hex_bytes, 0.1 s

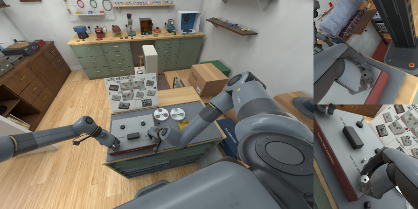R -20 666 286, -1 100 -1, -67 0 75, 16, tips 18 30 123, 25 62 124, 6 63 124, -14 43 56. L -281 668 232, 0 100 0, -94 0 33, 22, tips 18 -29 124, 25 -65 125, 6 -69 125, -14 -62 121. Base. Head -19 49. Camera 752, 0 75 66, 100 0 0

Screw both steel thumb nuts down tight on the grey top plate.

800800800800800800FFF8008008008008008008008008008008008008008008008008008009EF8008008008017EA80080081A801800800800800800800800800
